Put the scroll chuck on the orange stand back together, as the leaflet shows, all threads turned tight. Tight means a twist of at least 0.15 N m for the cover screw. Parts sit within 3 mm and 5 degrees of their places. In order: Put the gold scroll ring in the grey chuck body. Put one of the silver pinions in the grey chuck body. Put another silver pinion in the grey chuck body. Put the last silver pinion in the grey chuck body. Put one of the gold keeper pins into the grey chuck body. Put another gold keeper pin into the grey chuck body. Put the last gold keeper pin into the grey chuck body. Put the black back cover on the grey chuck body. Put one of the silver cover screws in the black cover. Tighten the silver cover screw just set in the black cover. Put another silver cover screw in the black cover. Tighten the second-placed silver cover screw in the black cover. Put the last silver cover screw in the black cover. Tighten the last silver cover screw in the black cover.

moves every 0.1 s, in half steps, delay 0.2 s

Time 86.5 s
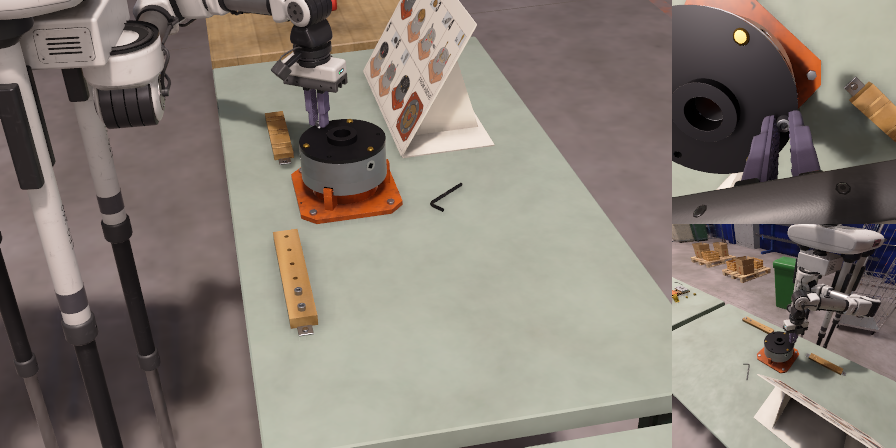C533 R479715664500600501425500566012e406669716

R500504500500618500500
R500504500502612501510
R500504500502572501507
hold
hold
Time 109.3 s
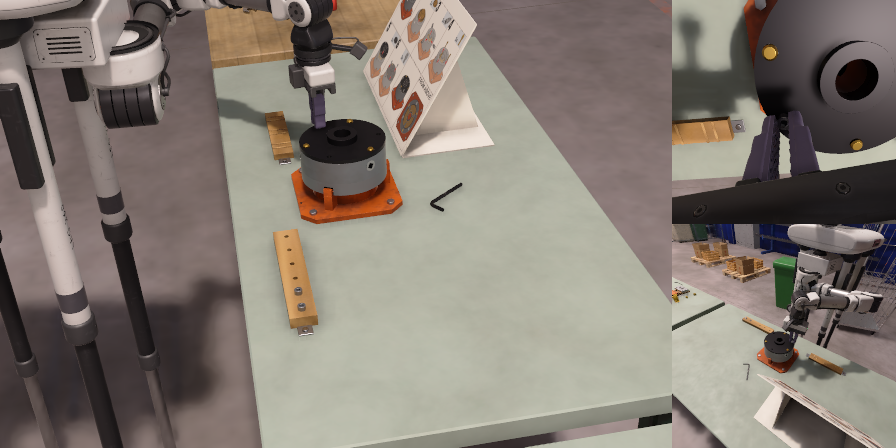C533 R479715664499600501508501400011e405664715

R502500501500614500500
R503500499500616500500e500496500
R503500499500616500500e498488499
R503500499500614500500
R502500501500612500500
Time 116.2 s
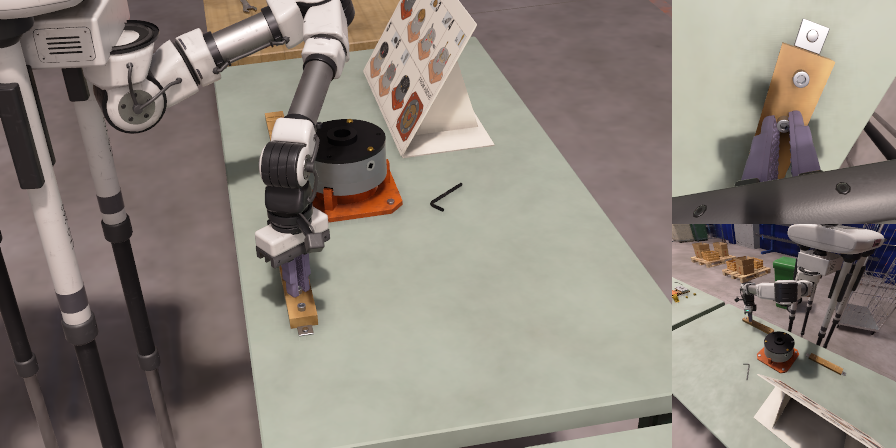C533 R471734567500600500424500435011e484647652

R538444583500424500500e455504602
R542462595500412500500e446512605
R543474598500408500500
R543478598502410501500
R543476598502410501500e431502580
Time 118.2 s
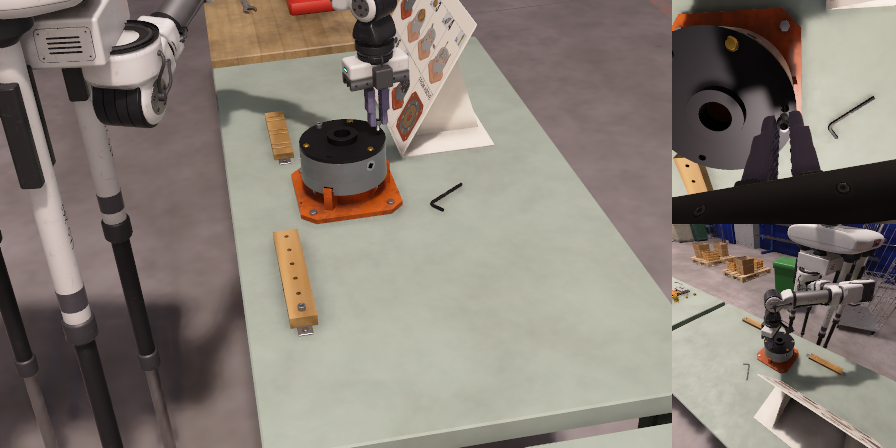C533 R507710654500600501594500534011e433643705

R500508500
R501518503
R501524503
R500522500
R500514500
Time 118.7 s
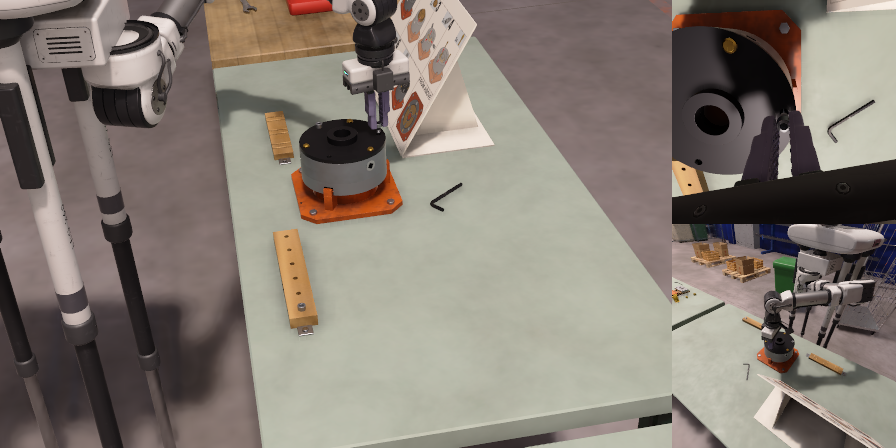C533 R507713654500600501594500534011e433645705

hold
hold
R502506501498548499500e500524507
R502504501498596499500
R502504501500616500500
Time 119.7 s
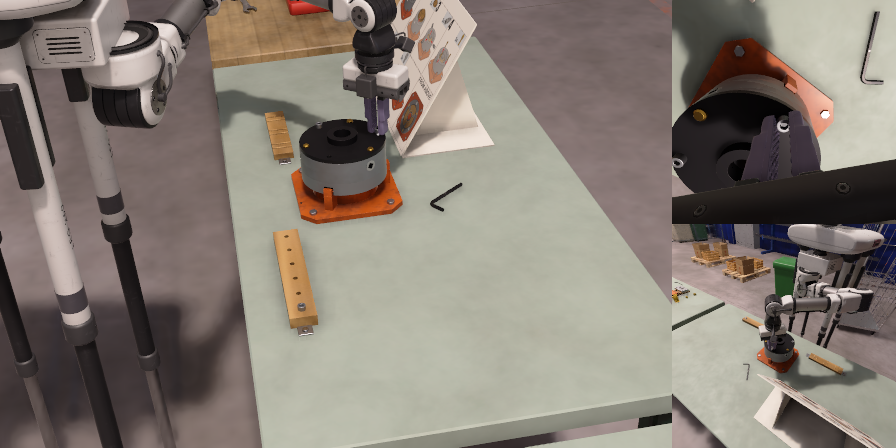C533 R506714654500600501564501424012e434654708

R502504501500620500500
R502504501500620500500
R502504501500618500500
R502504501500618500500
R502504501500620500500
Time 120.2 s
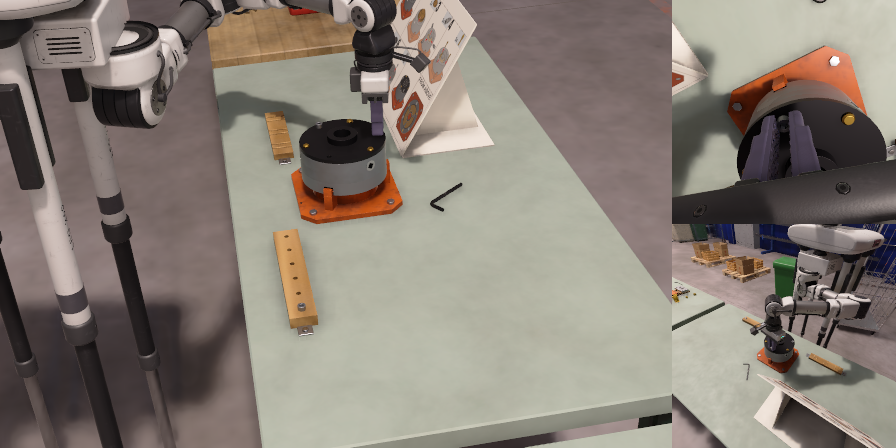C533 R506714654500600501472501404011e435661709

R502504501500620500500
R502504501500618500500
R500504500500618500500
R500504500500618500500
R500504500500620500500
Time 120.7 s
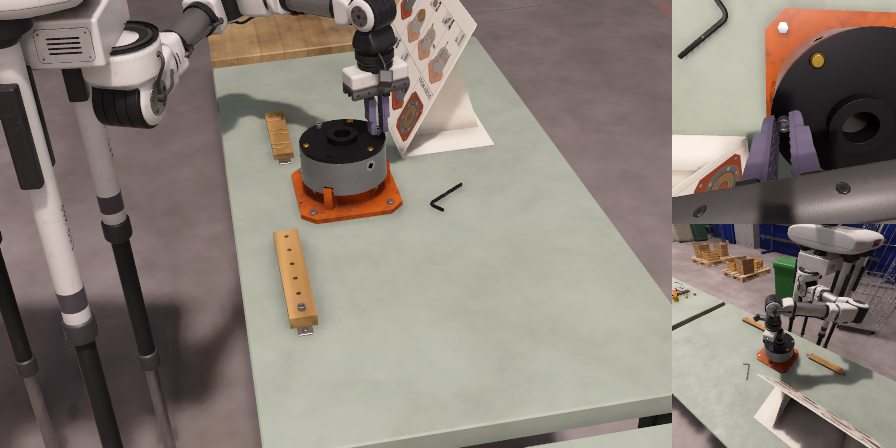C533 R506715654500600501402500480011e436666709

R500504500502620501500
R500504500502620501500e499502502
R499504502500618500500e494488501
R499504502500618500500
R499504502502620501500
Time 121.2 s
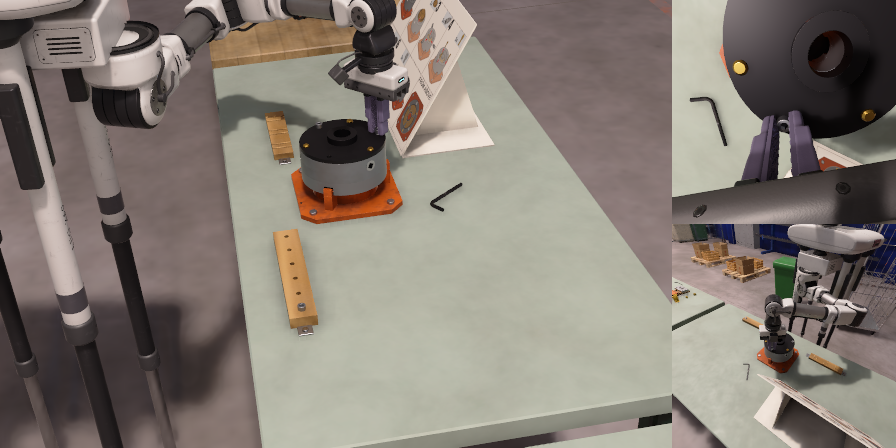C533 R507715654500600501437500578012e436667709

R499502502502612501510
R499502502502570501507
R499502502502526501500
hold
R500502500500494500500
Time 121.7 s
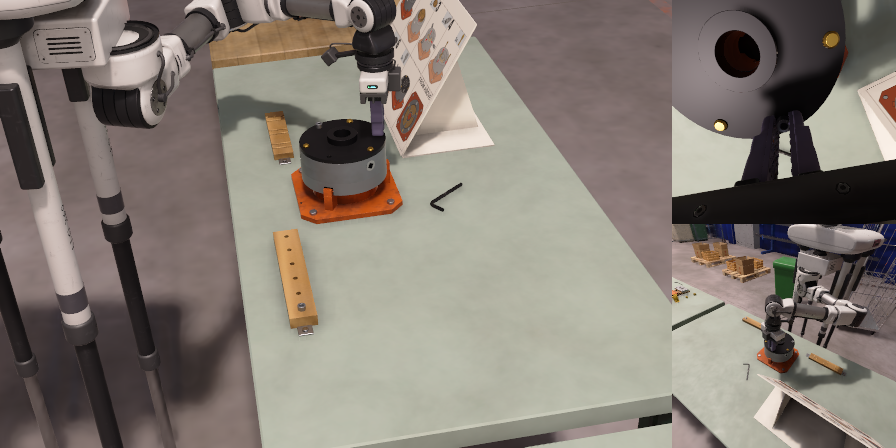C533 R506715654500600501517499599016e437669709

R500500500500452500500
R500498500500408500500
R500498500500386500500
R500500500500382500500
R500500500500382500500
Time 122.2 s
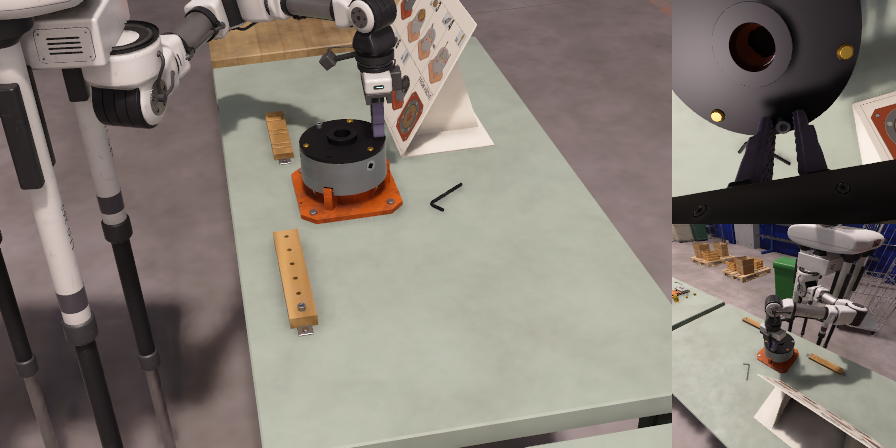C533 R506715654500600501473499596019e436667709

R500498500500384500500
R500498500500384500500
R500498500500382500500
R500500500498382499500e496486500
R500500500501382498500
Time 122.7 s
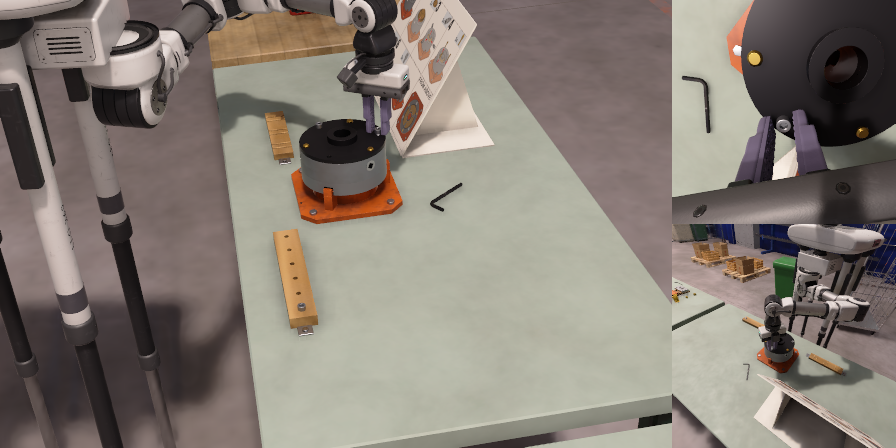C533 R506715654499600501402499521019e436661709

R500500500501382498500
R500498500500382500500
R500498500498382499500
R500500500500382500500
R498500499500384500500
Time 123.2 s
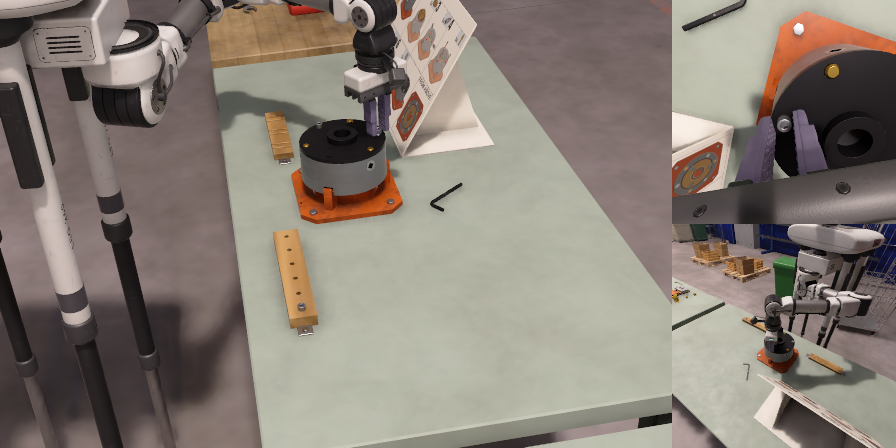C533 R506714654500600501437500422019e434655708

R499498497500384500500
R500498500500382500500
R500498500500382500500e495472492
R500498500501382498500e498488496
R500500500500382500500e500504500
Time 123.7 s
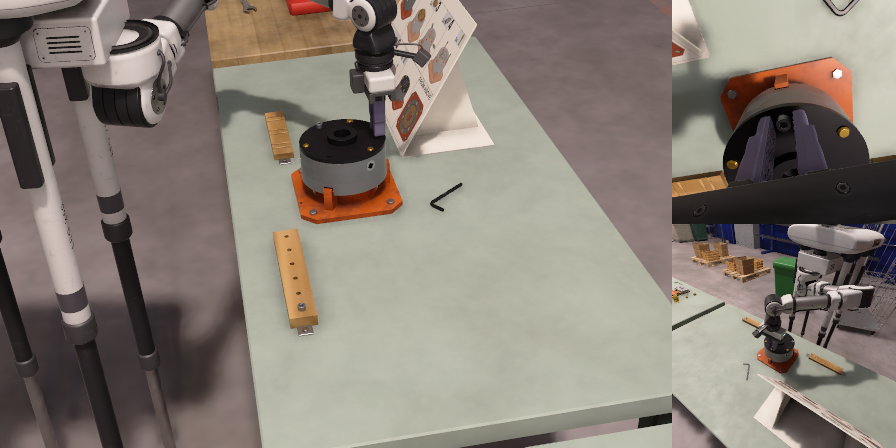C533 R506714654499600500540501408019e433646706

R500500500500384500500
R500500500500384500500e500498500
R500498500500382500500e501506503
R500500500500390500482
R500500500500430500500
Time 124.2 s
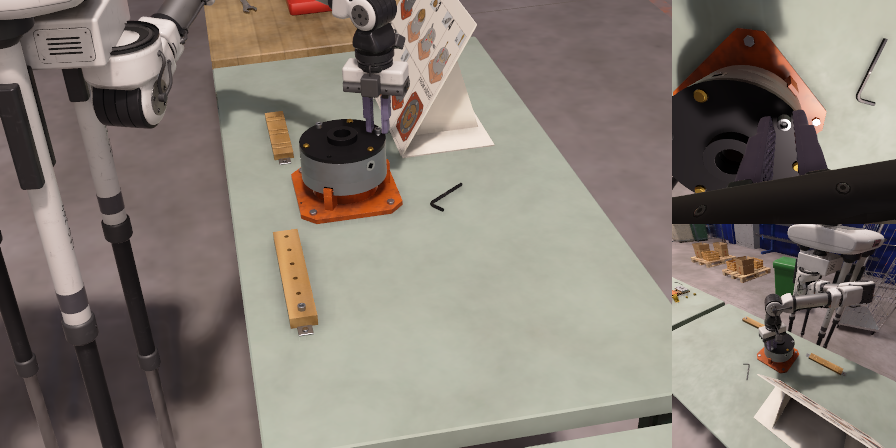C533 R506714654500600500600500492019e433646706

hold
R500500500500496500500
hold
hold
R500500500500508500500
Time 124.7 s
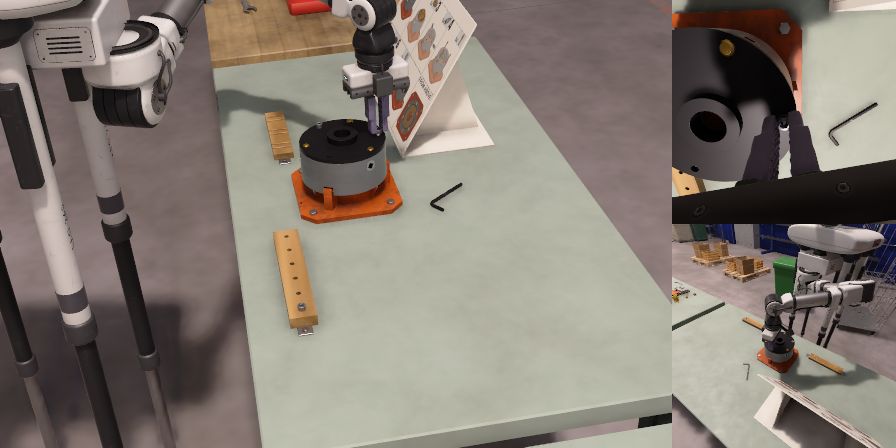C533 R506714654500600500594500534011e433644705

R500500500500550500500
R500500500500592500500
R500500500500612500500e505538510
R500500500500616500500
R500500500500618500500
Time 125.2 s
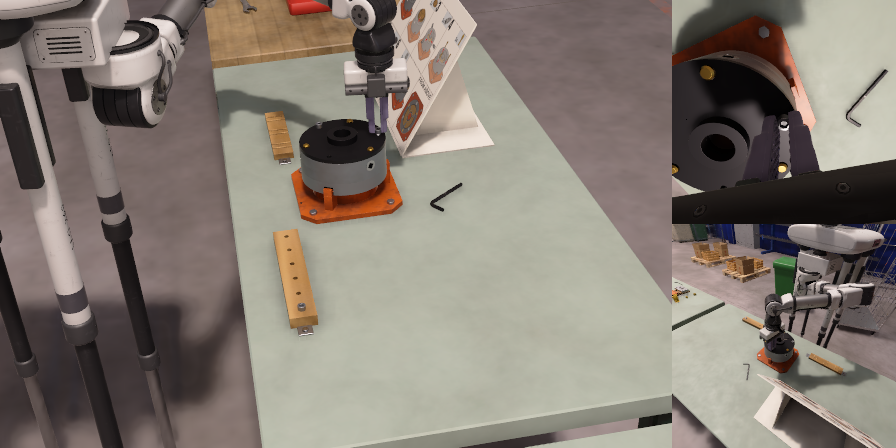C533 R506714654500600500598500479011e433649707

R500500500500618500500
R500500500500618500500
R500500500500618500500
R500500500500618500500
R500500500500618500500
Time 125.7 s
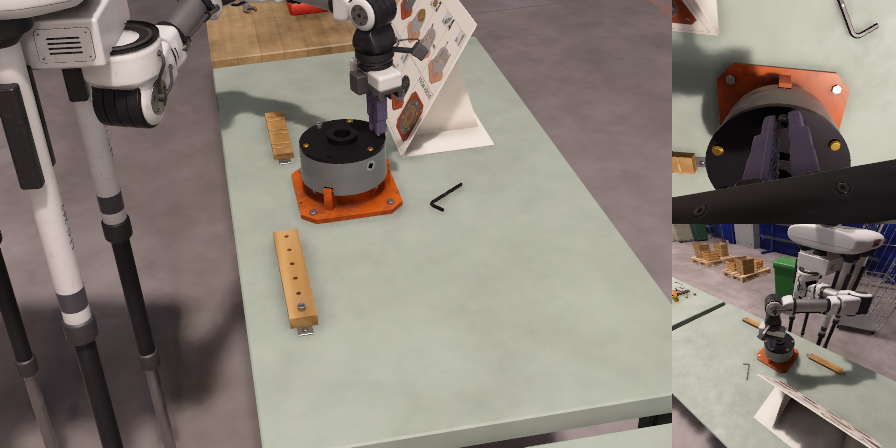C533 R506714654500600500526500403011e435657708

R500500500500618500500
R499500502500618500500e506528501
R499500502500616500500
R499500502500616500500
R499500502500618500500
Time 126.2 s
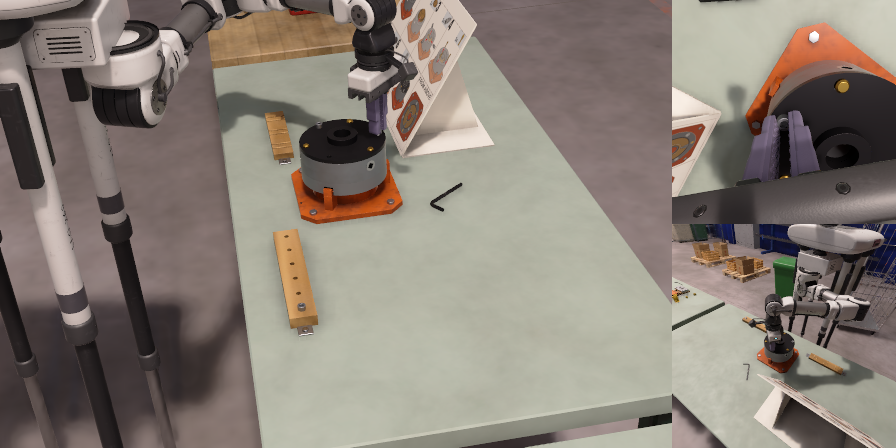C533 R506714654500600500426500433011e435663709

R499500502502618501500
R499500502502618501500
R499500502500618500500
R499500502500618500500e500504500
R499500502502616501500e498482499
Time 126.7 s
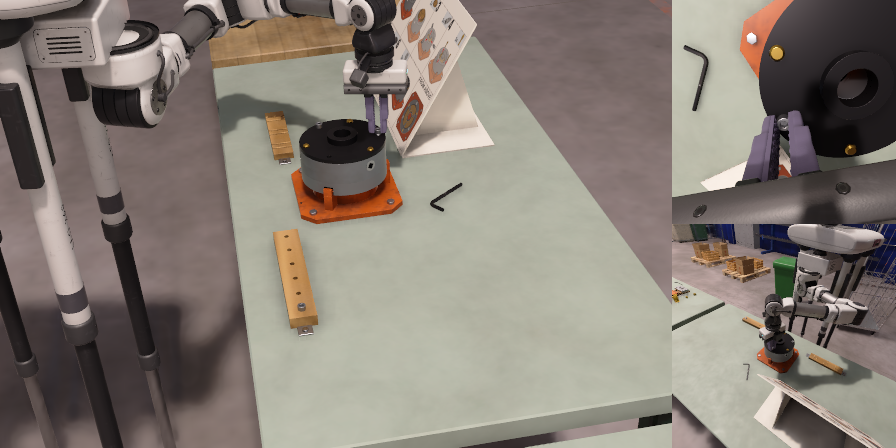C533 R506714654500600500406500535011e436668709

R499500502502616501500
R499500502502618501500
R499500502502618501500
R499500502502610501510
R499500502500570500508
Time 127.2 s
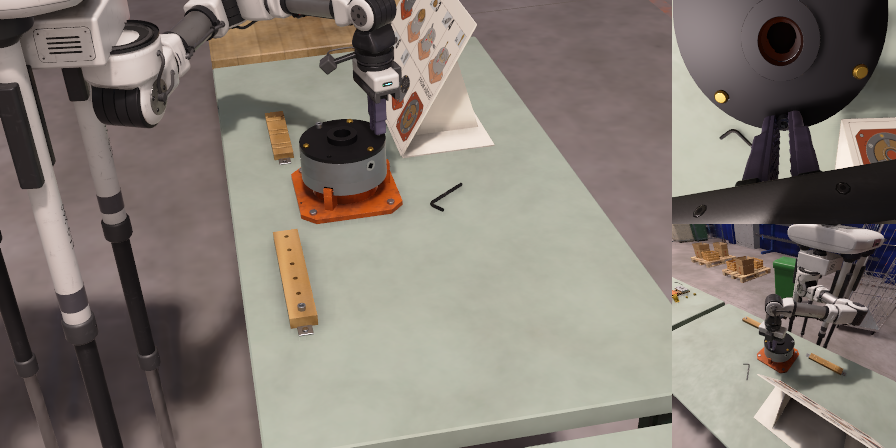C533 R506714654500600500487500599011e436668709

hold
hold
R500500500502500501500
hold
hold
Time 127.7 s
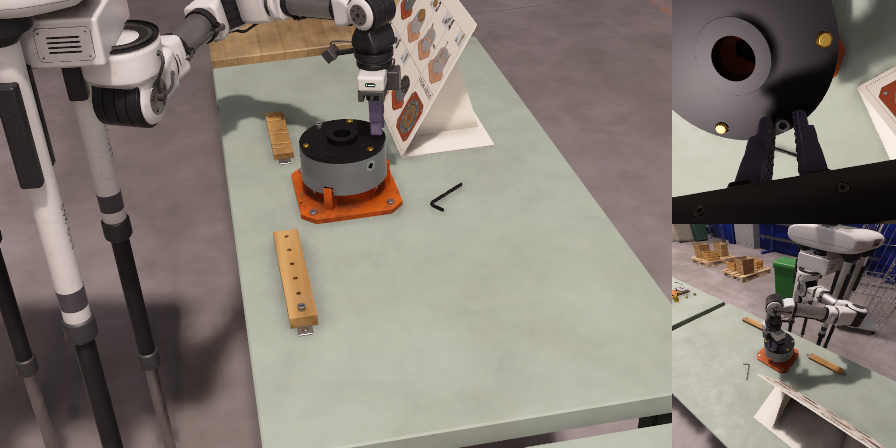C533 R506714654500600501518499598019e436669709

hold
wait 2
R500500500500452500500
R500500500500402500500
R500500500500384500500
R500500500500382500500
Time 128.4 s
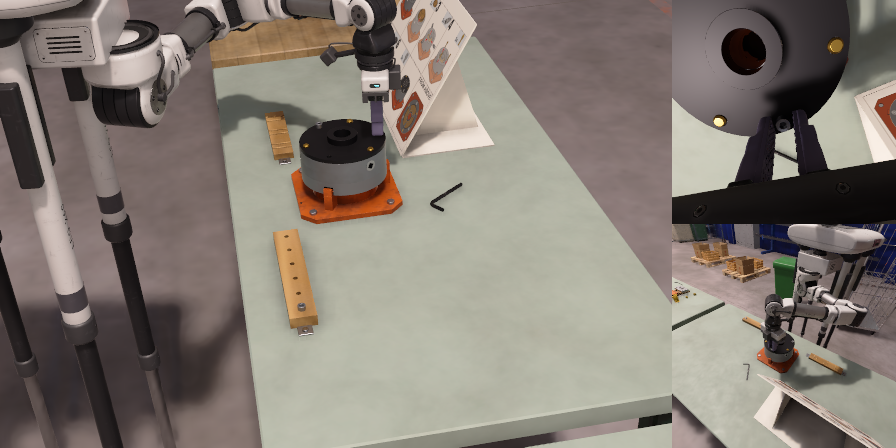C533 R506714654500600501483499599019e436668709

R500500500500382500500
R500500500501382498500
R500500500501382498500
R500500500500382500500
R501500498498384499500e496486500
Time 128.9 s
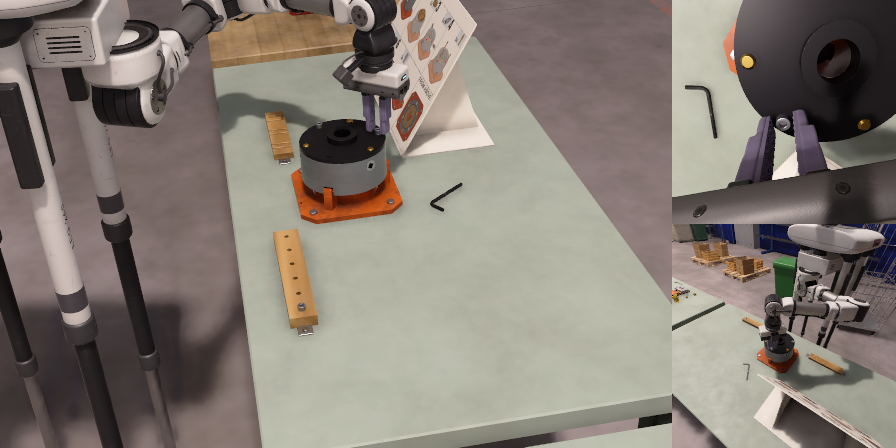C533 R506714654500600501405499531019e436662709

R500500500498384499500
R500500500500382500500
R500500500500382500500
R501500498500382500500
R500500500500382500500
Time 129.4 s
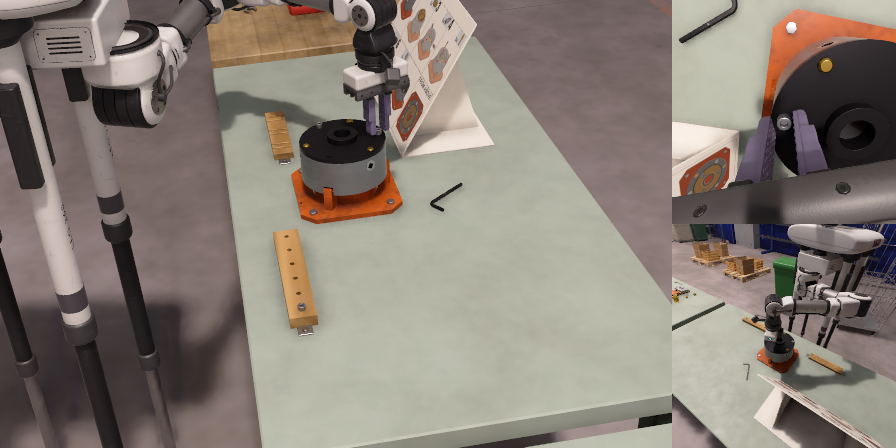C533 R506714654500600500437500423019e435656708

R500500500500382500500
R500498500501384498500e496476495
R501498498501384498500
R498500499500382500500
R498502499500382500500
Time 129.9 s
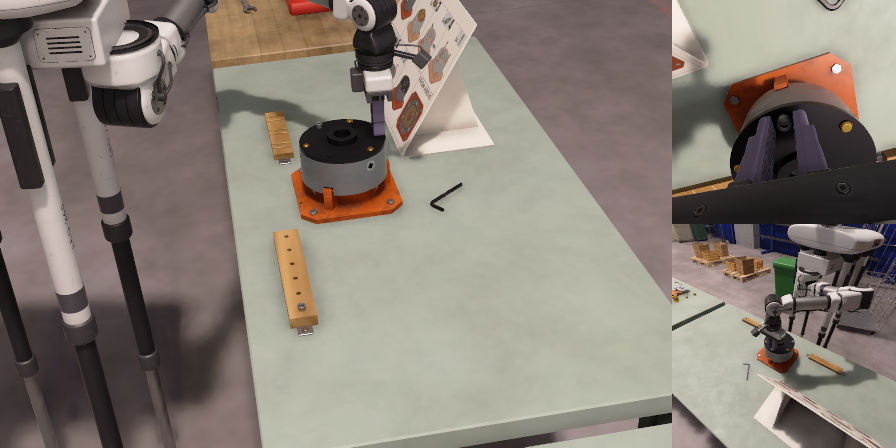C533 R506714654500600501539501408019e434649707

R500500500500382500500e500502500
R500500500500382500500
R500500500500382500500e499504502
R500498500500384500500e499502502
R500500500500392500481e498494499
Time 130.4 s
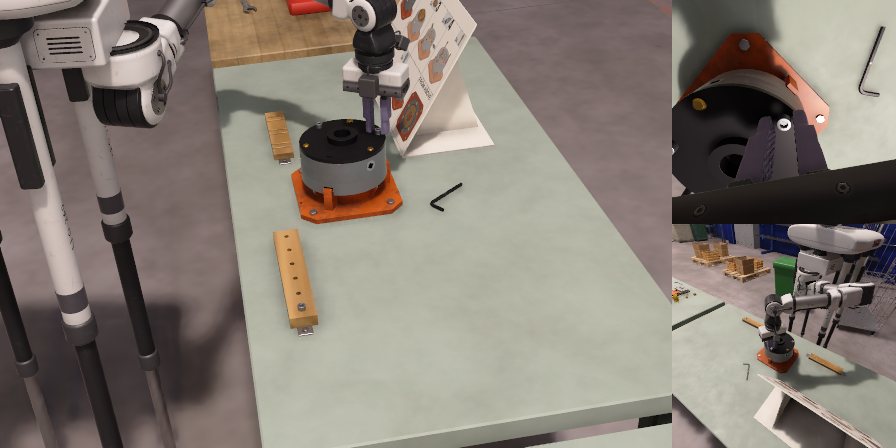C533 R506714654500600500600500493019e433646706

R500500500500430500500
R500500500
R500500500500496500500
hold
hold
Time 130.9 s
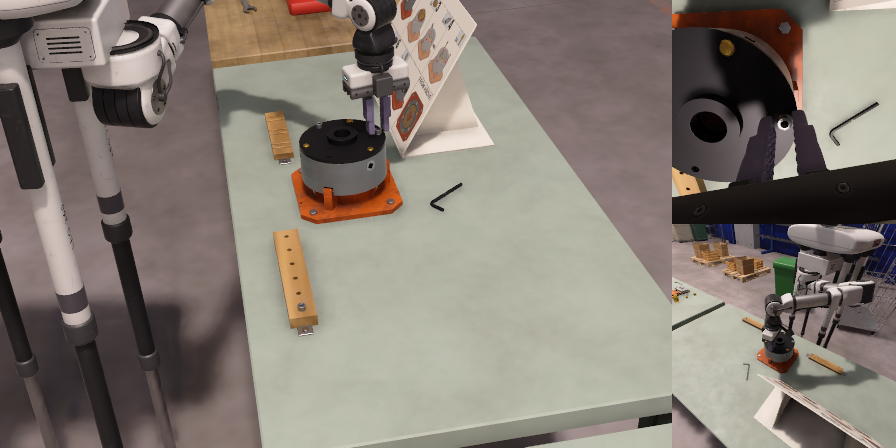C533 R506714654500600500594500534011e433645705

R500500500500508500500
R500500500500548500500
R500500500500592500500
R500500500500614500500
R500500500500618500500e505540510
